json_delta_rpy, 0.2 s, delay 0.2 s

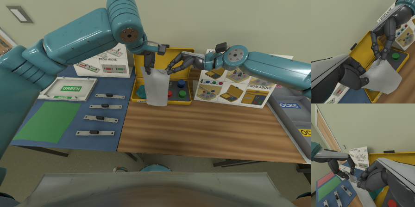R 500 -57 280, -31 84 -45, 94 34 0, 0, tips 14 40 125, 21 52 126, 4 53 125. L 504 27 274, -4 1 -100, -97 25 4, 0, tips 16 -41 123, 21 -55 124, 4 -55 124. Base. Head 0 55. Camera 139 0 555, 57 0 -82, 0 -100 0

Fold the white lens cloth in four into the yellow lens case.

{"right": {"position": {"x": 22.6, "y": 19.6, "z": 1.5}, "rotation": {"roll": 0.1, "pitch": 0.1, "yaw": -0.7}}, "left": {"position": {"x": 23.0, "y": 20.6, "z": 2.5}, "rotation": {"roll": 1.3, "pitch": -1.2, "yaw": 0.8}}}
